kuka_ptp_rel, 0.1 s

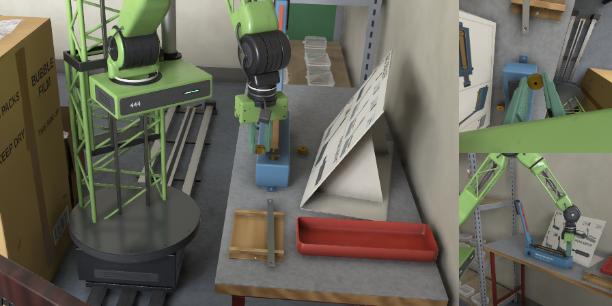R joints 4 35 108 1 37 -167, 802 -53 98, -1 1 -100, -30 -96 0, 25. Torso joints 560. Base. Camera 1802 -841 757, -72 51 -46, 57 82 2

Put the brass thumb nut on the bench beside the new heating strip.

PTP_REL {A1 0.45, A2 1.58, A3 -0.30, A4 0.10, A5 -1.02, A6 0.28}
GRIP(14.9)
